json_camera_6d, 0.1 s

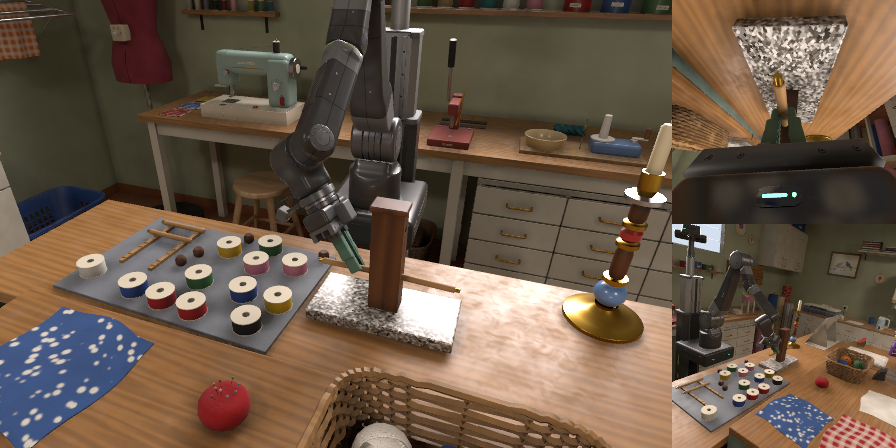R 36 74 845, 49 87 9, 35 -29 89, 10. Base. Camera 570, 0 -88 -48
{"arm": {"position": [0.036, 0.074, 0.845], "rotation": [-0.801, 0.405, 0.441, 0.348, -0.286, 0.893], "gripper": 0.010}, "base": [0.000, 0.000, 0.000]}

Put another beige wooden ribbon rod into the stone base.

{"arm": {"position": [0.037, 0.074, 0.845], "rotation": [-0.800, 0.406, 0.442, 0.347, -0.288, 0.893], "gripper": 0.024}, "base": [0.000, 0.000, 0.000]}
